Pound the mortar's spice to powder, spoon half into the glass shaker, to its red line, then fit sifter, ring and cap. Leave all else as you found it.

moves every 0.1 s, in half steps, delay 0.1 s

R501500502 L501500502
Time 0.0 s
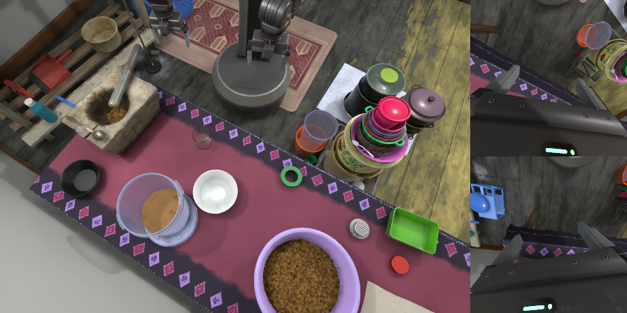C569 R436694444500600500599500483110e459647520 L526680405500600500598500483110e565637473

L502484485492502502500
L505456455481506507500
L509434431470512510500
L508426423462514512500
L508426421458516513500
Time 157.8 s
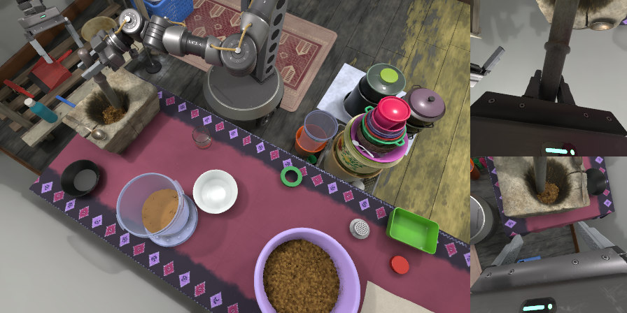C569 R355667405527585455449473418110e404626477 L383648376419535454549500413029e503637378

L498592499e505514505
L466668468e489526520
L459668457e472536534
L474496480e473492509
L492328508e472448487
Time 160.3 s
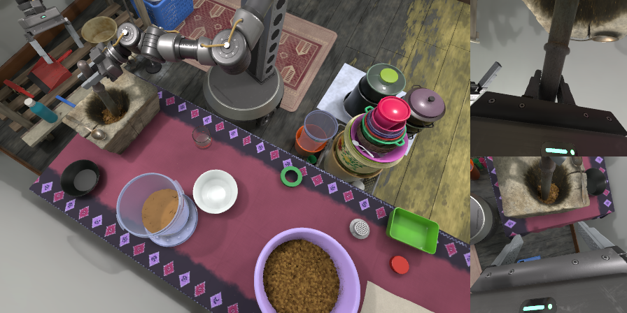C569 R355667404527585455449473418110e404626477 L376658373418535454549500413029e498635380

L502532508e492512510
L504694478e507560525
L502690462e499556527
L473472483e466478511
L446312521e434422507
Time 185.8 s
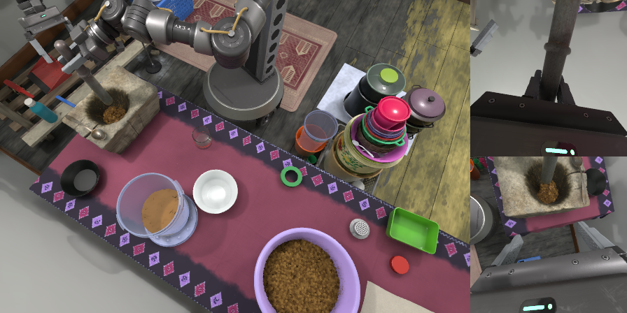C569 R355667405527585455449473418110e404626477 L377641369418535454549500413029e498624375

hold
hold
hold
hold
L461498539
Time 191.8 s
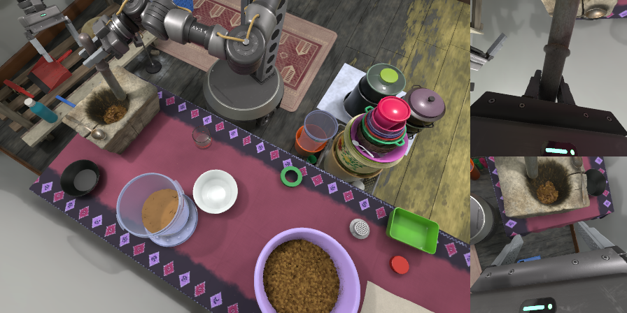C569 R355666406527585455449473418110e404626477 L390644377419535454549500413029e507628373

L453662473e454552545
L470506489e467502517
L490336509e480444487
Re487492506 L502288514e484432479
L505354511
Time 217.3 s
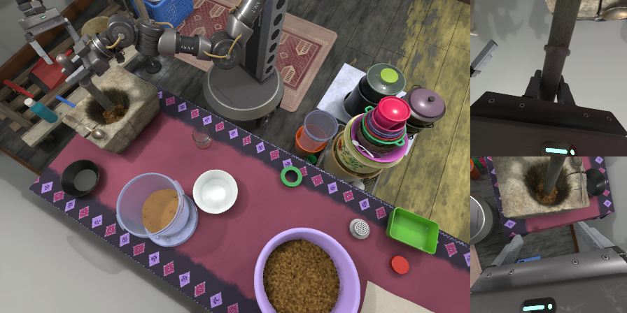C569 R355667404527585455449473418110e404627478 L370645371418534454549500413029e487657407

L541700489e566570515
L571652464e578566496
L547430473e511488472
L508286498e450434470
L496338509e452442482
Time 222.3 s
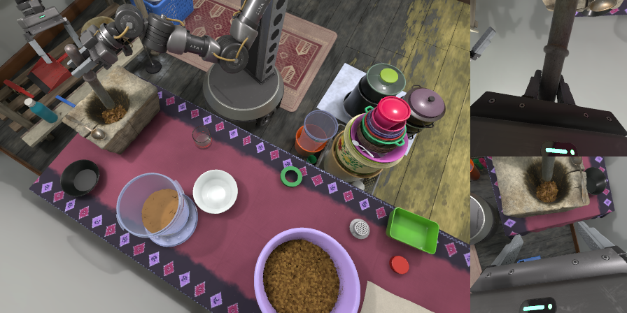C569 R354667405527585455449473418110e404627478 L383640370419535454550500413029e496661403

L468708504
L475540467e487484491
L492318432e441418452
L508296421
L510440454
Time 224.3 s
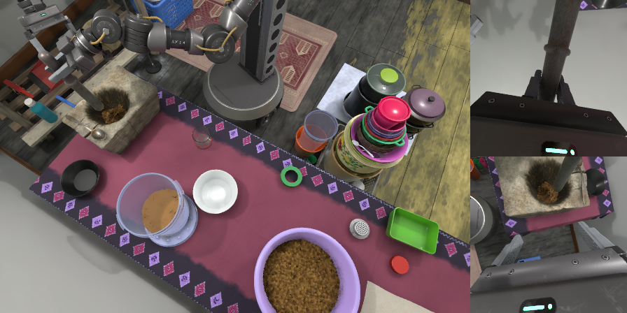C569 R355667406527585455449473418110e404627478 L368650366418533454550501413029e487656405

L529318507e472454472
L508300498
L508454506
L521656509
L526710518
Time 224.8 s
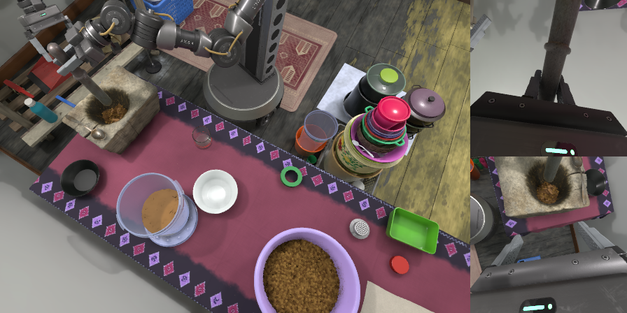C569 R355666406527585455449472418110e404627478 L375641368418535454549500413029e490657403

L498536538
L453316558
L433302568e392408498
L458444551
L515640500
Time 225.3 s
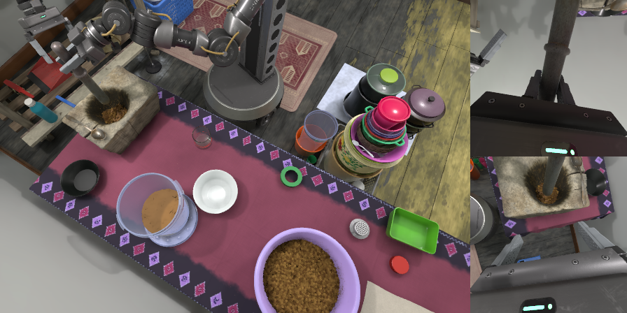C569 R355667405527585455449473418110e404627478 L370642376419535454550500413029e486656407

L559690457
L555530458e540520481
L517320485e464446466
L494298508
L501450510
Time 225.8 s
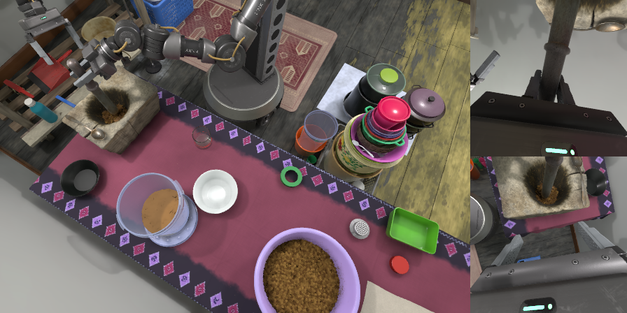C569 R355667404527585456449473418110e404627478 L374650370418535454550501413029e492660405

L516650491
L536712480
L540558518
L526324567e468466488
L515300595e451452486
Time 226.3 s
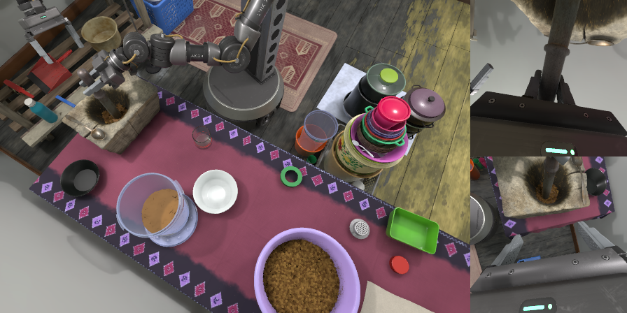C569 R355667404527585455449473418110e404627478 L378665370418534453550500413029e499666407

L512398582e471474493
L506596513e527528507
L498708438e553548513
L498616430e523516500
L492376471e457452480
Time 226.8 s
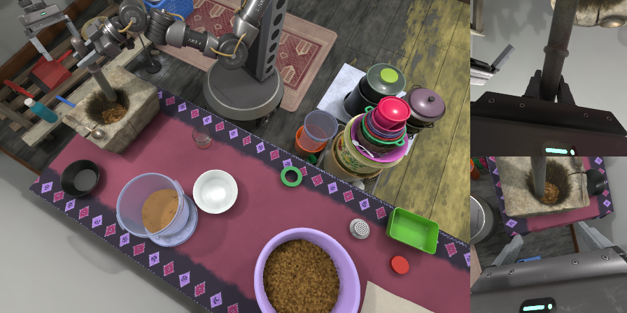C569 R355666406527585455449472418110e404627478 L379659379419535453550500413029e498665406

L492280517e430434479
L500384523e457462495
L502594499e517522510
L503720464e546550523
L529636467e547538506
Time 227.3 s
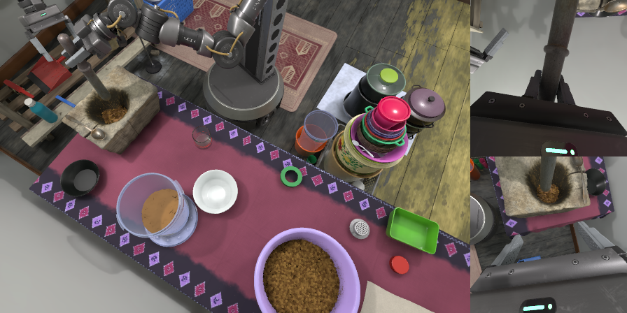C569 R355666407527585454449472418110e404627478 L377646377418534454549501413029e494660404

L553422498e519496478
L571292533e494474471
L576328536
L559452528
L501608498
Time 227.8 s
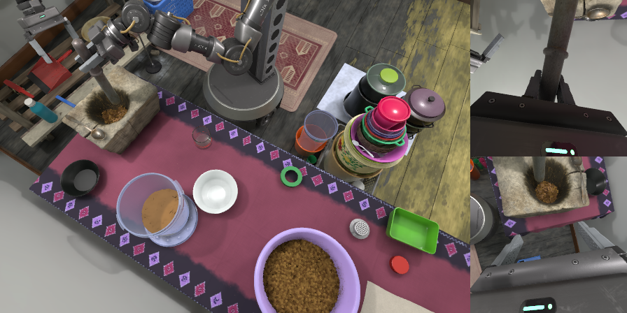C569 R355667406527585455449473418110e404627478 L388642375419535454550500413029e500663402

L447708471
L446604475
L476372502
L503274518
L510356520
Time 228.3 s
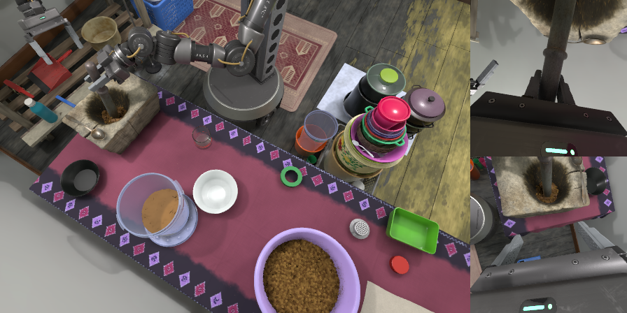C569 R354668404527585455449473418110e404627478 L381658372419536454550500413029e501665404

L496552509e506506500
L470704489e532536518
L472662481e516524514
L491432488e468468488
L506276500e440432470
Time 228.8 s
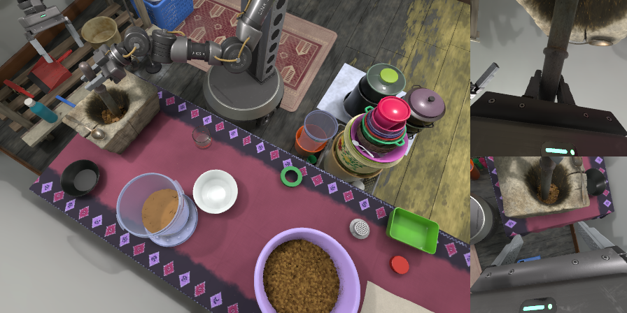C569 R355667405527585455449473418110e404627478 L378668372419535454550500413029e500666405

L512314507
L511442510
hold
hold
L550498462
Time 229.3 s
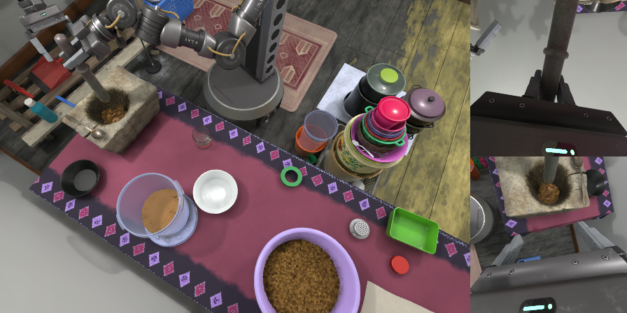C569 R355666406527585455449473418110e404627478 L378639372419535454550500413029e493657402

L588514441
L559614464
L486710518
L460602544
L480378534
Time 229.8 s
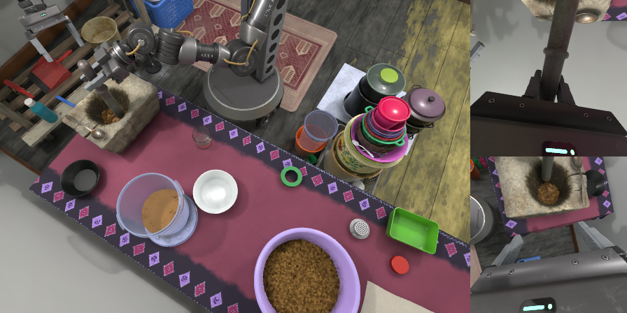C569 R356666405526585455449473418110e404627478 L386660365418534454549501413029e504666403

L510284514
L523370515
L507584519
L477722521
L466632490e506512509
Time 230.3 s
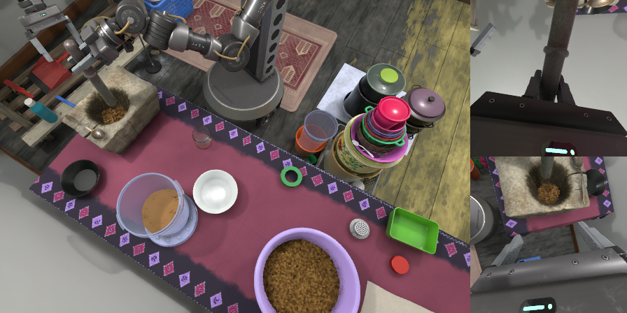C569 R356666406527585455449472418110e404627478 L384644370418534454549501413029e497662403

L471384448e443432464
L486286423e425400445
L494364438
L506574492
L511708549
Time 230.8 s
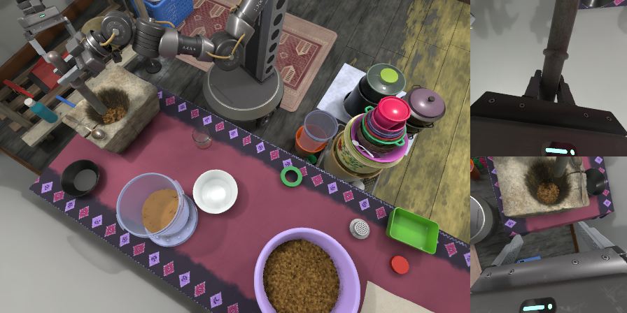C569 R355666406527585455449473418110e404627478 L376641359419535454549500413029e492655400

L518616566
L519382538
L520278505
L520372505
L513588517e529528507
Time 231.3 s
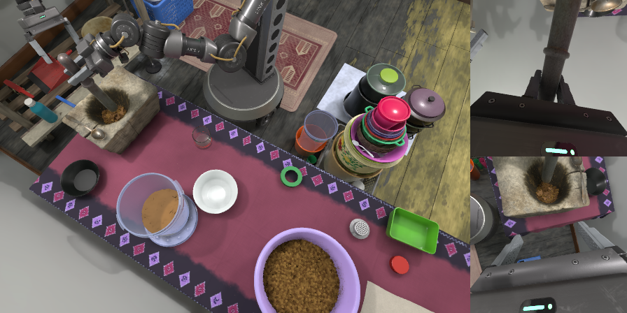C569 R355667405527585455449473418110e404627478 L379642365418534454550500413029e493659403

L503724528e558566532
L480630524e509526525
L445382504e417432493
L423284492e378384479
L433370497e407408494
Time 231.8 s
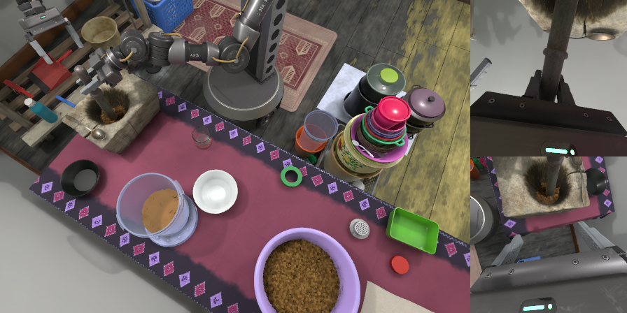C569 R355667405527585455449473418110e404627478 L375657368419535453550500413029e494662405

L492582508
L553712513
L573622511
L544380503
L508282500e451432465
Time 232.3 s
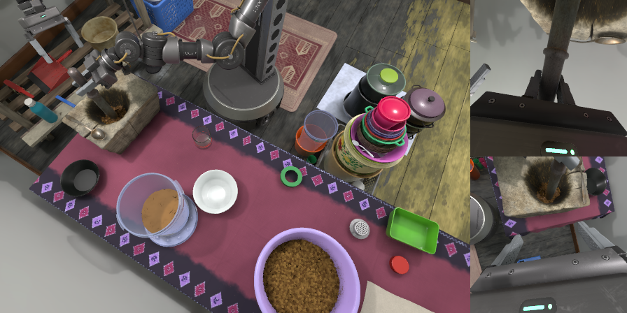C569 R355667405527585455449473418110e404627478 L374667368419536453550499413029e495664407

L503372503
L517590508
L532722504
L519628526
L478384558
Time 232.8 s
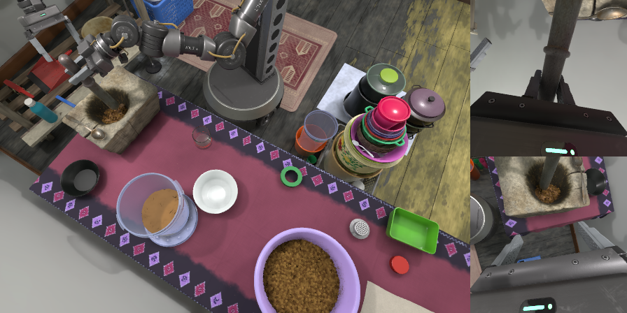C569 R355667406527585455449473418110e404627478 L376660369418535454550501413029e497664406

L449288580e400418496
L452368577
L494570524
L539704461
L554614440e561542488
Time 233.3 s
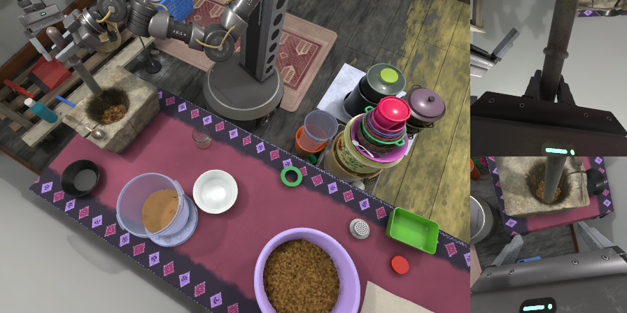C569 R355666407527585454449472418110e404627478 L369645382418534454549501413029e487658408

L526382472e486466471
L497278503503500503492
L493368514
L508580500
L526722472502500501492
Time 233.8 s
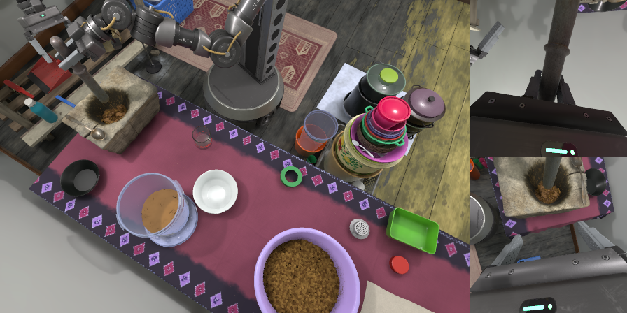C569 R355666406527585455449473418110e404627478 L374640374419535453550499413029e490657404

L541650491
L539414539e504496491
L535296584e466462482
L530336587
L520496551
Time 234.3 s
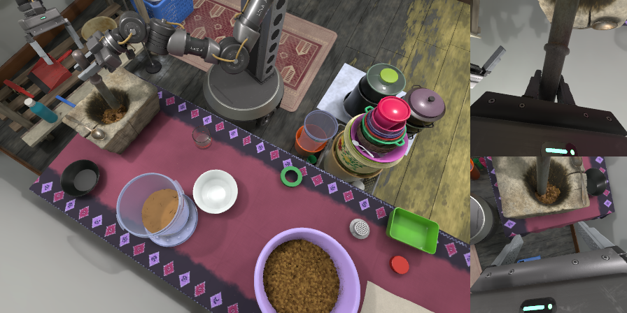C569 R355667405527585455449473418110e404627478 L380647377419535454549500413029e496663404

L496656478
L485692429
L485530450e493492496
L487316491e439436473
L496296522
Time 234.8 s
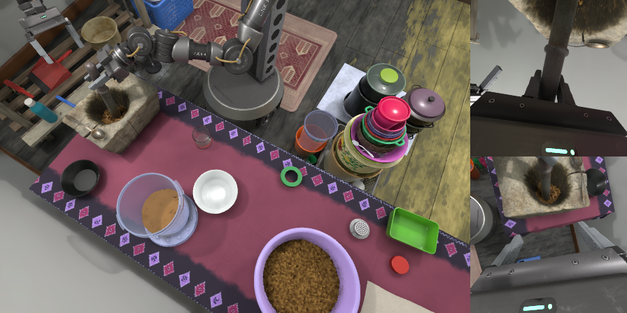C569 R355668404527585455449473418110e404627478 L380665373419536453550499413029e500666405

L503442518
L497642488499500502500
L500716463
L532584471
L560362499e510482468
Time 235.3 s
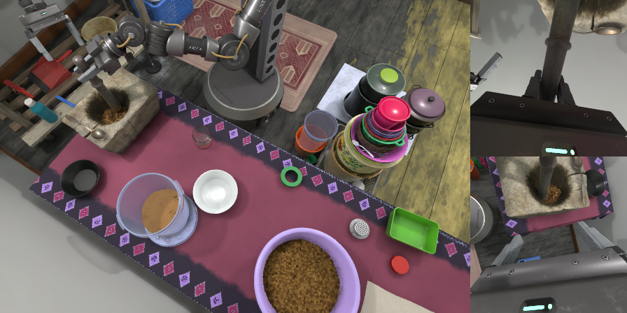C569 R355666406527585455449472418110e404627478 L377664373418535454550501413030e499665405

L579304518
L581358518
L546510508
L480648493
L438704486
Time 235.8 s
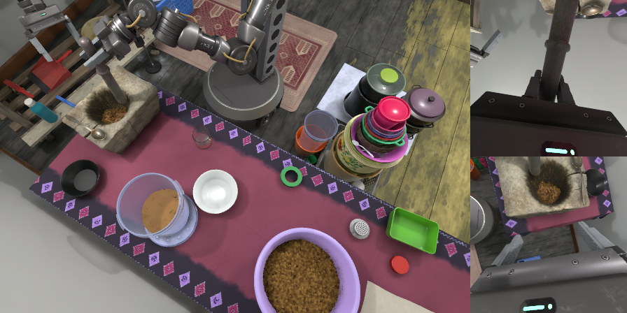C569 R355666406527585455449472418110e404627478 L392642374418535454549500413029e503665402

L451538496
L487324512
L509294516e436440478
L509404516
L488606507
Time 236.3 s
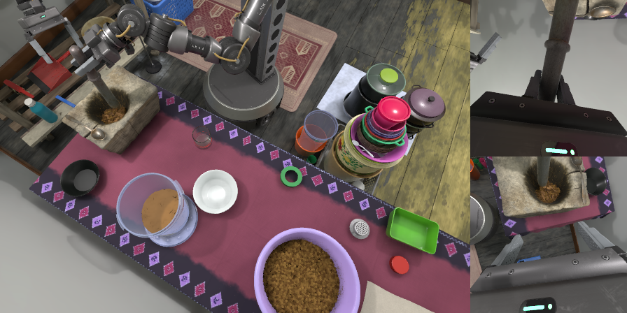C569 R355667405527585455449473418110e404627478 L383641373418535454549500413029e497661402

L465722495
L475610490
L494360491
L507286502
L509354504
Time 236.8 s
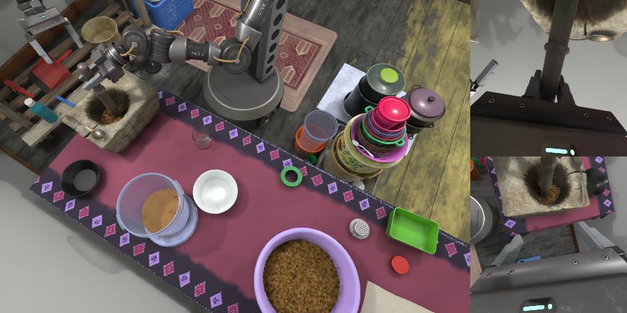C569 R355667405527585455449473418110e404627478 L378657371419536454549500413029e498663403

L508466508e488486493
hold
hold
hold
hold
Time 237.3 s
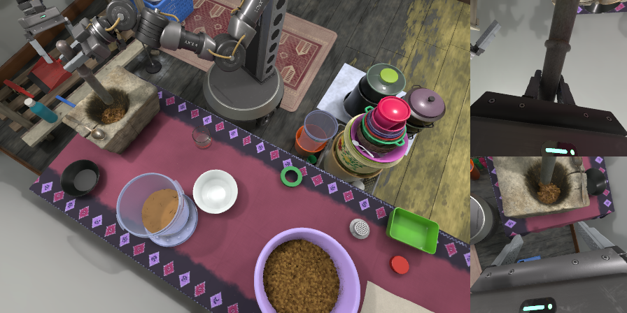C569 R355667405527585455449473418110e404627478 L378640371419535454549500413029e493658401

L541492458
L563520419
L537634446
L485710523
L474572557
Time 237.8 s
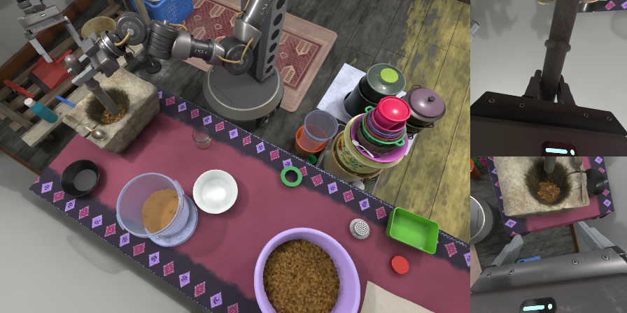C569 R355667405527585455449473418110e404627478 L385647360418534454549500413029e500662400

L495348535
L513300511
L517410510
L501620520
L479718522
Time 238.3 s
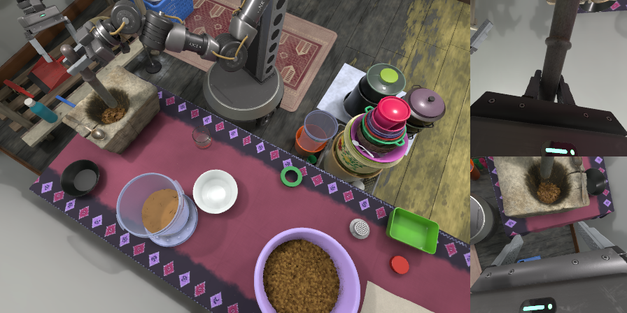C569 R355666406527585455449473418110e404627478 L382641368419535454549500413029e495660402

L467588492e491496505
L461348448e428414463
L466304428
L477402446
L506612507
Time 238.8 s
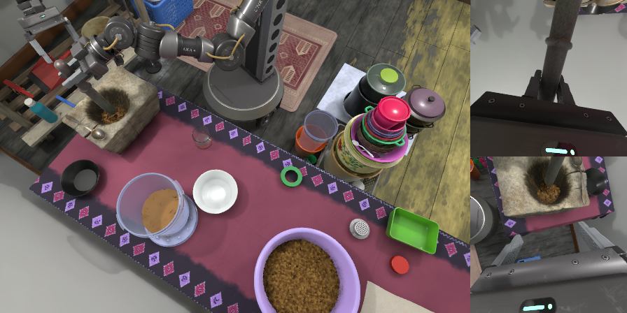C569 R355667405527585455449473418110e404627478 L374642361418534454549500413029e491655400

L525704553
L533576560
L525346524
L516308500
L513412503e479470483
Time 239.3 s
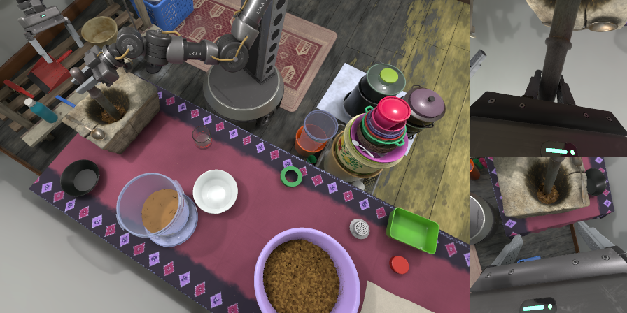C569 R355667405527585455449473418110e404627478 L377653366418535454550500413029e495661404

L514624521
L512716530
L481586528
L440348514
L418306510
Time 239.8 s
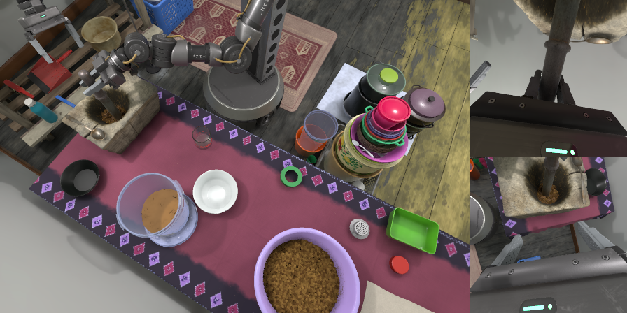C569 R355667405527585455449473418110e404627478 L377665369418534454549501413029e498665406

L435406511
L503614510e518528514
L565706503e581586516
L574574497e562550494
L536346495e485464473
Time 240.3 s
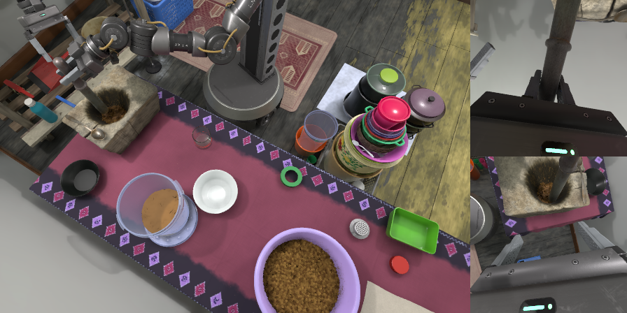C569 R355667406527585455449473418110e404627478 L369662370419535453550500413029e491660407

L502300499e450436474
L499414504
L520622505
L536720503
L523584531
